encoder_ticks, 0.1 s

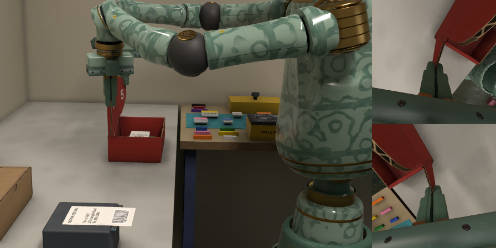R joints 92 37 -80 70 123 -110 -6, 594 -254 974, 1 9 -100, 96 -27 -2, 2. L joints 84 9 -65 64 112 -122 23, 582 45 974, 2 -10 -100, -94 -35 2, 2. Torso joints 311. Base. Camera 335 1368 1260, 4 -97 -25, -100 -5 2
3092,2467,1134,2850,3449,795,1983,2,3005,2149,1303,2780,3324,662,2306,2,311,0,0,2048

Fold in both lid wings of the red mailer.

3100,2486,1108,2900,3441,826,2149,0,3008,2160,1272,2821,3326,686,2476,0,310,0,0,2048
